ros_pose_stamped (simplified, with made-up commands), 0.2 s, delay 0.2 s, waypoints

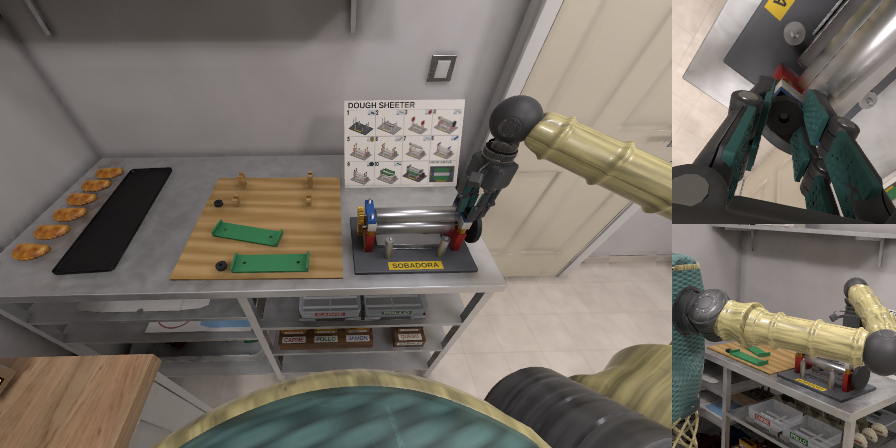R 498 -518 1031, 1 0 -100, 100 9 1, 25. Base. Head -19 45. Camera 127 -28 1493, 66 -23 -71, -32 -95 0
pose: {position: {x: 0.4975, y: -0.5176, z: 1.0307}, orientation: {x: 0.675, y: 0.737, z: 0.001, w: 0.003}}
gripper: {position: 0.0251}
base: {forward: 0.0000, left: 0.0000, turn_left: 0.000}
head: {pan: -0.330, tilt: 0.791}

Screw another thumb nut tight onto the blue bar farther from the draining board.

pose: {position: {x: 0.4980, y: -0.5175, z: 1.0311}, orientation: {x: 0.912, y: 0.411, z: 0.002, w: 0.002}}
gripper: {position: 0.0194}
head: {pan: -0.322, tilt: 0.790}
